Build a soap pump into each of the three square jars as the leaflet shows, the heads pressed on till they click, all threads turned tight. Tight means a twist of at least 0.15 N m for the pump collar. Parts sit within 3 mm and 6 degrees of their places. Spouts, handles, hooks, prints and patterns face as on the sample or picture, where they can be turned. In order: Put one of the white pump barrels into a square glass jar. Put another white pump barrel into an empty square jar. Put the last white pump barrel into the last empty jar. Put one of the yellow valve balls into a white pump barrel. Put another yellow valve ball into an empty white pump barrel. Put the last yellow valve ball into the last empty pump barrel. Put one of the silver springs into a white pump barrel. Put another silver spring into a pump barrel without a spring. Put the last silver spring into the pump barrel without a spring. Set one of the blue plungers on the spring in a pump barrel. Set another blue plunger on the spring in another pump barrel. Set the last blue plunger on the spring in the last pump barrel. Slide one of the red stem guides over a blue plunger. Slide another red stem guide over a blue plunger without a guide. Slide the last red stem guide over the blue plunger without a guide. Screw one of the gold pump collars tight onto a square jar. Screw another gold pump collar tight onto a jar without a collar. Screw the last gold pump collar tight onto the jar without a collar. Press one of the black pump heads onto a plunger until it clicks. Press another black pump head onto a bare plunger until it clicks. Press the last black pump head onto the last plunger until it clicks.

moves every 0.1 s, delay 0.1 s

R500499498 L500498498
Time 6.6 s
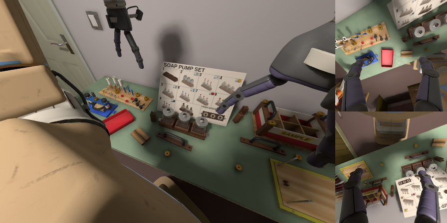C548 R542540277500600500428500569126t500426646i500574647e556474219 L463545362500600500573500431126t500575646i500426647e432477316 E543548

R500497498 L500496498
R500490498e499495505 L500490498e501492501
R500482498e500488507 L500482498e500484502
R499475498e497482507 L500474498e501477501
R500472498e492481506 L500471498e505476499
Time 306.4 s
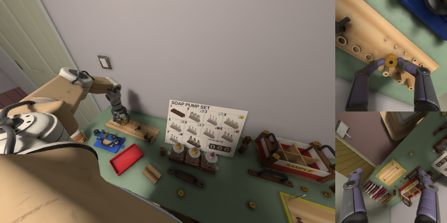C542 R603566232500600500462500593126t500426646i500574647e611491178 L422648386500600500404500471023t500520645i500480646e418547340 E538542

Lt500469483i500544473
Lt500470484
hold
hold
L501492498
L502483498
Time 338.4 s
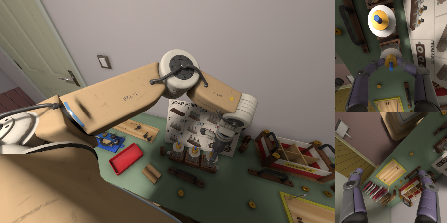C542 R602565232500600500462500593126t500426646i500574647e610490178 L553625314499600500551500586022t500519645i500480646e504528314 E538542

hold
hold
hold
L499499499500502499500
L499499499500505499500
L499499499500506500500
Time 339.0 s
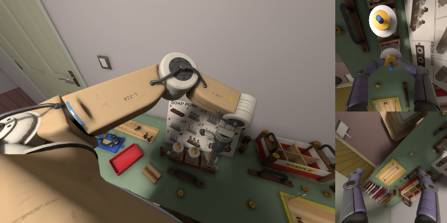C542 R602565232500600500462500593126t500426646i500574647e610491178 L553625314500600500548500588022t500519645i500480646e504529315 E538542

L499499499500505500500
L498499499500504500500
hold
hold
L499499499500492500500
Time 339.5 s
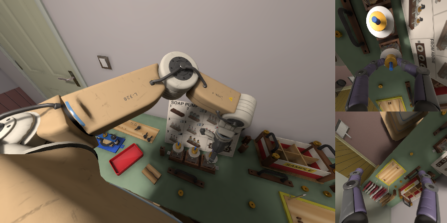C542 R602565232500600500462500593126t500426646i500574647e610491178 L553625314500600500553500585022t500519645i500480646e504529315 E538542

L499499499500485500500t500476489i500535481
L499499499500488499500t500492497i500513495
L498499500t500501500i500499500
L498499500500499500500t500503500i500497500
Lt500503500i500496500
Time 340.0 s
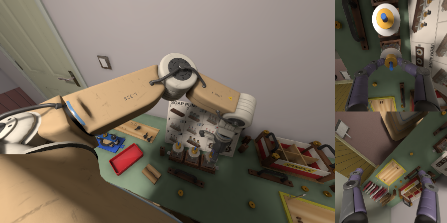C542 R602565232500600500462500593126t500426646i500574647e610491178 L553625314500600500540500592026t500521646i500479646e504530315 E538542

hold
Lt500501500
hold
L498498500t500501500
L498492500t500502500i500499500
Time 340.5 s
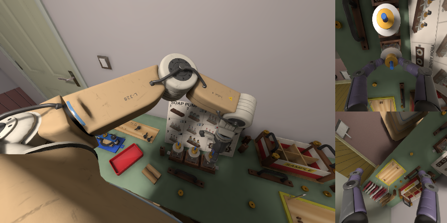C542 R602565232500600500462500593126t500426646i500574647e610491178 L553625313500600500539500592031t500524645i500476646e504530315 E538542

L497484501
L491473503500498500500
L482466507500494500500t500497501i500503501
L467470514500487500500t500494499i500510498
L455481519500481500500t500498500i500503500
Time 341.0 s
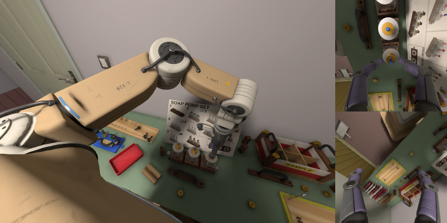C542 R602565232500600500462500593126t500426646i500574647e610491178 L549614316500600500534500594031t500524646i500476647e500523319 E538542

L447491523500475500500t500491497i500513496
L445498523499471501500t500501501i500497501
L446501523499467501500t500502501
L447501523500465501500e454499521
L446502523500462501500e451496517
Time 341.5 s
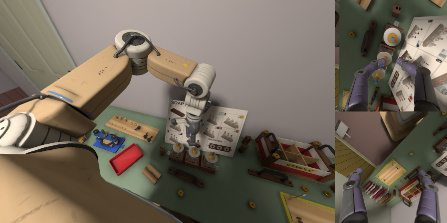C542 R602565232500600500462500593126t500426646i500574647e610491178 L523611327500600500485500599025t500521646i500480646e477521336 E538542

L446501522500461501500e450498514
L446501523500460500500
L447501523500461500500
L447502523499461501500
L448502522499462501500
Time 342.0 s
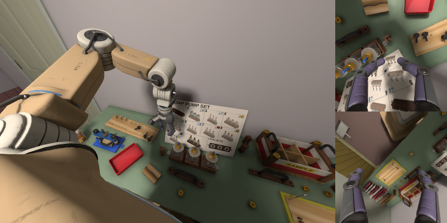C542 R602564232500600500462500593126t500426646i500574647e610490178 L496612340501600500424500565027t500522646i500478646e449521343 E538542

L449507522500464501500
L453515520501467501500e459514496
L464529515501471501500e475516497
L476542510501474500500e486525500
L488547505500479500500
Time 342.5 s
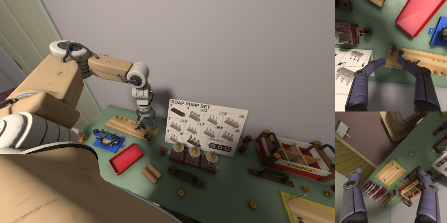C542 R602564232500600500463500593126t500426646i500574647e610490178 L473621350500600500401500510028t500522646i500478646e427527342 E538542

L496544501500485500500
L499534499501492500500
L501520498
L501508498
L500502499
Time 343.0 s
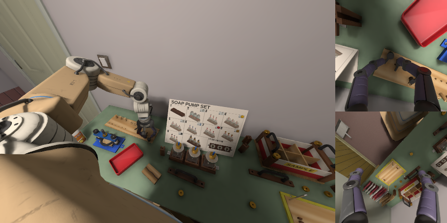C542 R602565232500600500462500593126t500426646i500574647e610490178 L471640351499600500400499492028t500522646i500478646e427539343 E538542

L500499499500500500500
hold
L500498499
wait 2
L500498498
L501498498
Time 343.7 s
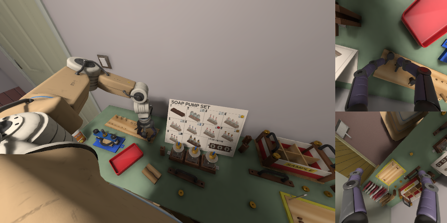C542 R602565232500600500462500593126t500426646i500574647e610490178 L471640351500600500400500492028t500522646i500478646e428539344 E538542

hold
hold
hold
L500502499
L500507499500499499500
L499511499
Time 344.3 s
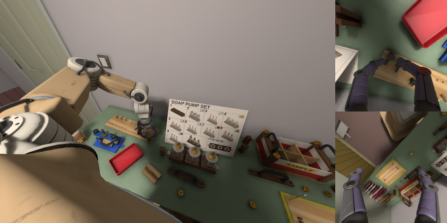C542 R602565232500600500462500593126t500426646i500574647e610490178 L472641350500600500400500492028t500522646i500478646e428540344 E538542

L499513500
L499511500
L500507499
L500503499
hold
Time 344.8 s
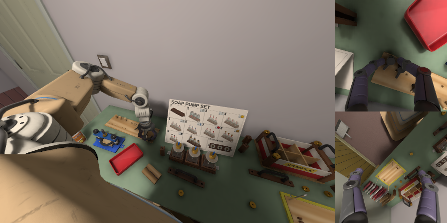C542 R602565232500600500462500593126t500426646i500574647e610490178 L471647350500600500400500491028t500522646i500478646e429543344 E538542

hold
Lt500495500i500505500
hold
Lt500495500
Lt500495500i500505500
Lt500499500i500501500
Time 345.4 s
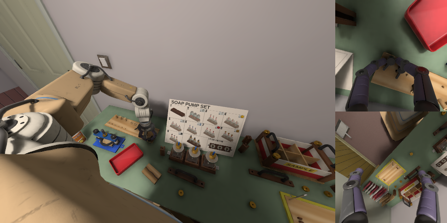C542 R602565232500600500462500593126t500426646i500574647e610490178 L471647351500600500400500491019t500518646i500482647e429543344 E538542

Lt500488495i500519492
Lt500476487i500535480
Lt500468481i500544470
hold
hold
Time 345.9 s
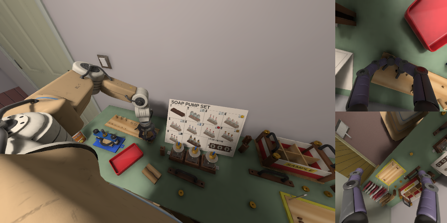C542 R602565232500600500462500593126t500426646i500574647e610490178 L471647351500600500400500491014t500515645i500484646e429543344 E538542

L500493499i500544471
L500486498
L503478497500502500500
L506473495500505500500e502486501
L510473494500513500500e507484503
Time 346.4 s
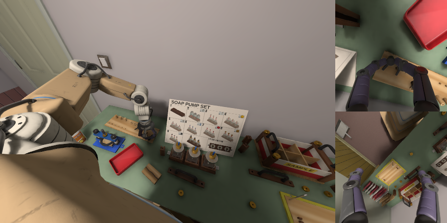C542 R602565232500600500462500593126t500426646i500574647e610490178 L472642350501600500400500492013t500514645i500484646e428541344 E538542

L512477492500521500500e510485502
L515480490500528500500
L517482489500532500500
L518485488500537501500
L519485488500540500500
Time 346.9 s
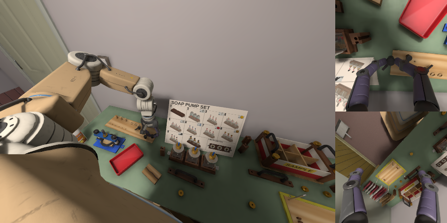C542 R603566232500600500462500593126t500426646i500574647e611491178 L479632346501600500405501531013t500514645i500484646e432535344 E538542

L520486488500544500500
L520487488500546500500e522488501
L520487487500548500500e523488500
L520487488500548500500e523488499
L519487488500549500500e523488498
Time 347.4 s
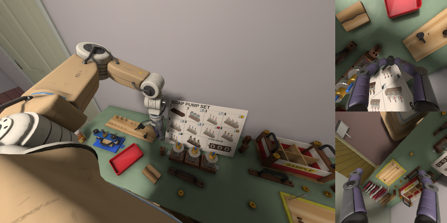C542 R602565232500600500462500593126t500426646i500574647e610490178 L489624340500600500454500589013t500514645i500484646e442528345 E538542

L519487487500549500500e523487497
L520487487500548499500
L519487488500546499500
L519487488500544500500
L519488488500541500500
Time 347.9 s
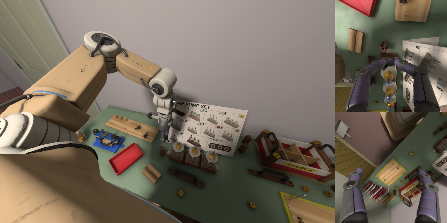C542 R602564232500600500462500593126t500426646i500574647e610490178 L499618334501600500538500593013t500514645i500484646e453522343 E538542

L519488488500538500500
L519487488500535499500e520487492
L519487488500530499500
L518488488500523500500
L515490489500515500500
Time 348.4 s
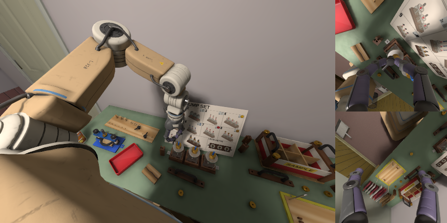C542 R602565232500600500462500593126t500426646i500574647e610490178 L509612328500600500587500550013t500514645i500484646e463516340 E538542

L512491492500508500500
L506495496
hold
L499499499
hold
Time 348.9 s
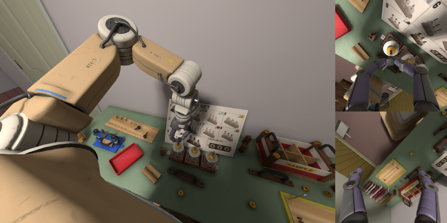C542 R602565232500600500462500593126t500426646i500574647e610490178 L515609325500600499593500536013t500514645i500484646e468514337 E538542

hold
hold
L498499500
hold
hold
L499499500
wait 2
L499502502501498500500
L498505504501496499500
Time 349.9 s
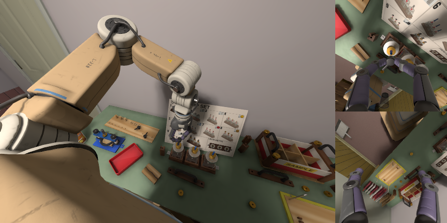C542 R602565232500600500462500593126t500426646i500574647e610490178 L515609325500600499593500537013t500514645i500484646e468514338 E538542

L498507503t500471484i500544470
L499507501
L499507500
L499508500
L498507499
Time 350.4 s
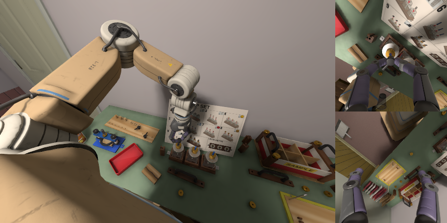C542 R602565232500600500462500593126t500426646i500574647e610490178 L515613327501600500592499540013t500515645i500484646e469517339 E538542

L498506499
hold
hold
L498503500
hold
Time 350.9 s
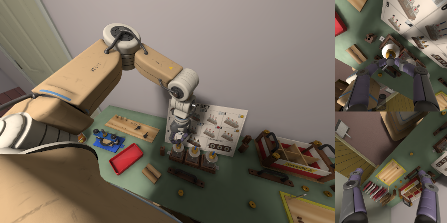C542 R602565232500600500462500593126t500426646i500574647e610490178 L515615327501600500592499540013t500515645i500484645e469518339 E538542

hold
hold
L497506499
L497509499
L496511499
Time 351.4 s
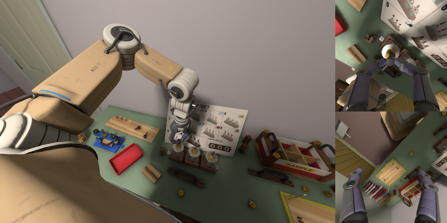C542 R602565232500600500462500593126t500426646i500574647e610490178 L515615327501600500592499540013t500515645i500484645e469518339 E538542

L497512499
L497509500
Lt500470482i500543472
hold
L497509499
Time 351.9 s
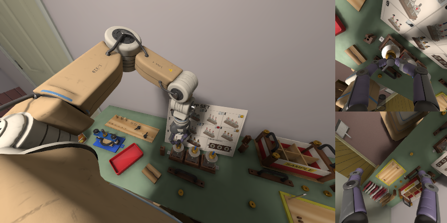C542 R602565232500600500462500593126t500426646i500574647e610490179 L514617327501600501592499540013t500515644i500484645e469520340 E538542

hold
L498507499
L499504500
L499502500
L499501500
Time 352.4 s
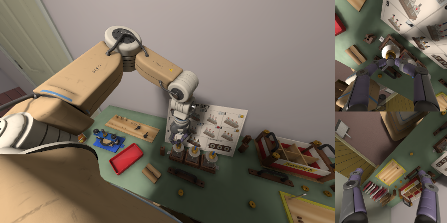C542 R602565233500600500462500593126t500426646i500574647e610490179 L515617327501600500592499540013t500514644i500484645e469519340 E538542

L499501500
hold
L499501500
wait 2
L500500501
L500500502
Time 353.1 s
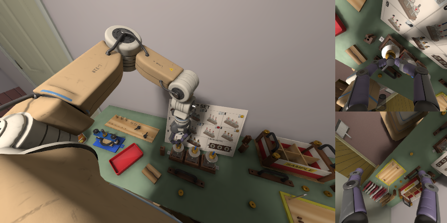C542 R602565232500600500462500593126t500426646i500574647e610490178 L515616327500600500592500540013t500514644i500484645e469519339 E538542

L499500501
L499500499t500477489i500535481
L499500498t500492497i500513496
Lt500501500i500499500
Lt500503500i500497500
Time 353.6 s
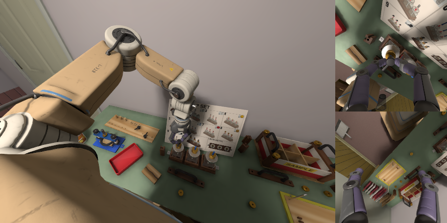C542 R602565232500600500462500593126t500426646i500574647e610490178 L515616327500600500592500540014t500515645i500484645e469519339 E538542

hold
hold
hold
hold
L498493500
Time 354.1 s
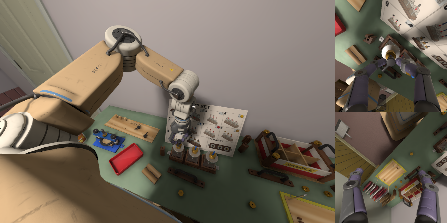C542 R602565232500600500462500593126t500426646i500574647e610490178 L515617327501600500592499540020t500518645i500481645e469519339 E538542

L496488501500499500500
L487485506500494500500
L477487512500487500500t500501500i500499500
L470493516500479500500t500503501i500498501e471496506
L467501518500472500500t500504501i500497501
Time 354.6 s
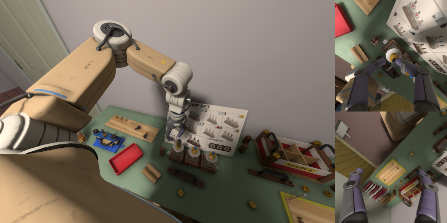C542 R602565232500600500462500593126t500426646i500574647e610490178 L509611331501600500586499551021t500519645i500481645e463516340 E538542

L467506518500466500500
L467508518500461501500
L468509518500457501500
L468509518500454500500
L467508518500452500500e469510501
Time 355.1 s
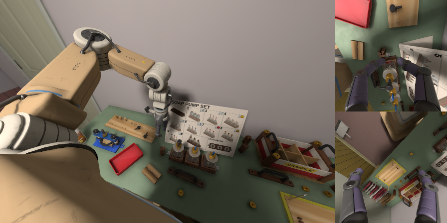C542 R602565232500600500462500593126t500426646i500574647e610490178 L491616341500600500527500596027t500522646i500478646e443522344 E538542

L467508518500452500500e470508499
L469508517500453500500
L469508517500453500500
L469510517500454500500
L469514516500455500500
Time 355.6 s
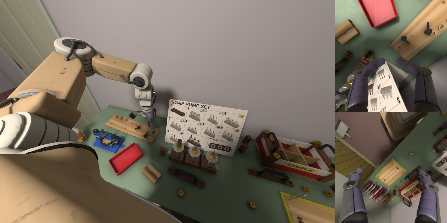C542 R602564232500600500462500593126t500426646i500574647e610490178 L476620350501600500451500587027t500522646i500478646e430526343 E538542

L474520513500461501500
L479526511500464501500
L485530508500470500500
L491531505501476500500
L495525501501486500500
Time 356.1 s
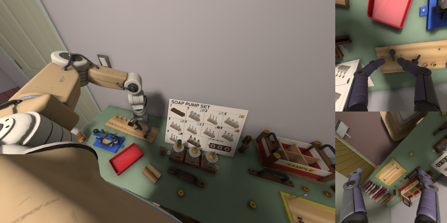C542 R602564232500600500462500593126t500426646i500574647e610490178 L465633356500600499409501541027t500522646i500478646e422534341 E538542

L498517500501494500500
L500508499
hold
hold
hold
hold
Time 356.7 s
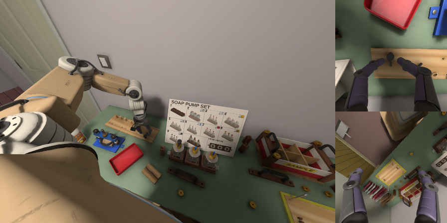C542 R602564232500600500462500593126t500426646i500574647e610490178 L464640357500600500405500532027t500522646i500478646e423539342 E538542

hold
L501498498
hold
L501498499
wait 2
L500502499
L499506499
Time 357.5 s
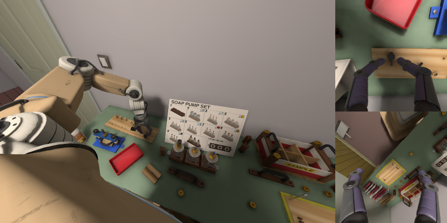C542 R602564232500600500462500593126t500426646i500574647e610490178 L464640356500600500405500533027t500522646i500478646e423539342 E538542

L499511499
L499513499
L500511498
L500507499
hold
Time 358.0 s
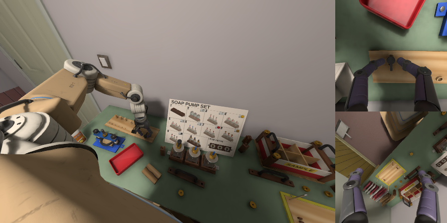C542 R602564232500600500462500593126t500426646i500574647e610490178 L464645356500600500405500533027t500522646i500478646e424541343 E538542

hold
hold
Lt500496500i500504500
hold
Li500504500
Lt500496500i500504500
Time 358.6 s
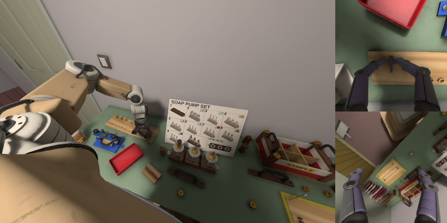C542 R602564232500600500462500593126t500426646i500574647e610490178 L464646356500600500405500533021t500519646i500481646e425542343 E538542

Li500504500
Lt500501500i500501500
Lt500489495i500518492
Lt500477489i500534481
Lt500468482i500543471
hold
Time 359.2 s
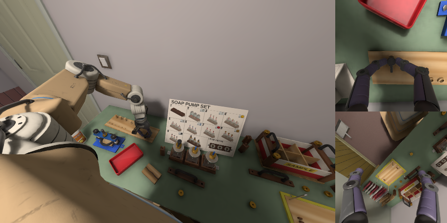C542 R602564232500600500462500593126t500426646i500574647e610490178 L464646356500600500405500533015t500516645i500485645e425542343 E538542

Li500542472
hold
hold
L500492499
L500483499
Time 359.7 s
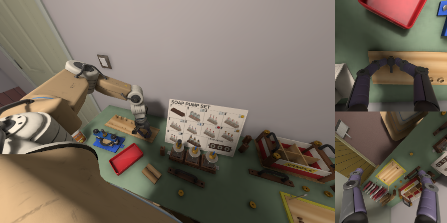C542 R602564232500600500462500593126t500426646i500574647e610490178 L464646356500600500405500533013t500515645i500485645e425542343 E538542

L500470499
L500460498
L502455497500506500500
L506457496500513500500
L512462493500521500500
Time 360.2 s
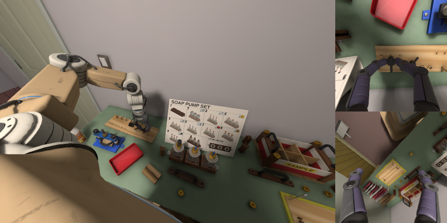C542 R602564232500600500462500593126t500426646i500574647e610490178 L465629356501600500407500538013t500515645i500485645e420536341 E538542

L518467490500528501500
L524473486499534501500e522481505
L529478483499538501500
L531484482500542500500
L533489481500545500500
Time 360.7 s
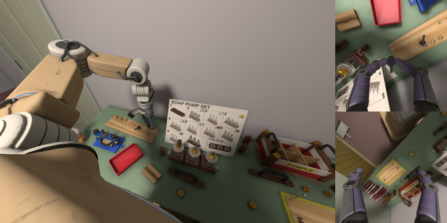C542 R602565232500600500462500593126t500426646i500574647e610490178 L478614349500600500449500586013t500515645i500485645e429526343 E538542

L534491480500548500500
L534491480500549500500e536488502
L534491480499551500500e536487500
L533491481499551500500e536489498
L533492481500551500500e536490496
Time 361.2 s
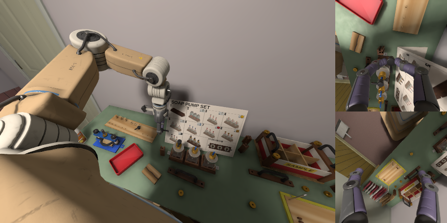C542 R602565232500600500462500593126t500426646i500574647e610490178 L494611340499600500528500596013t500515645i500485645e444521344 E538542

L533492481500550499500
L534491481500550499500
L533491481500548499500
L534491481500546499500
L533492481500542500500
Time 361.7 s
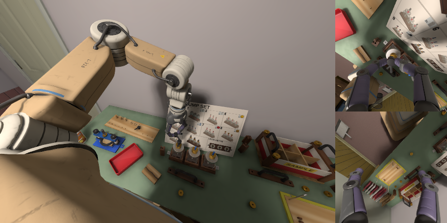C542 R602565232500600500462500593126t500426646i500574647e610490178 L512607330500600500592500539013t500515645i500485645e462516340 E538542

L533492481500539500500e535490483
L532494482500534499500
L532499482500529499500
L530505483500523500500
L520510488500514500500
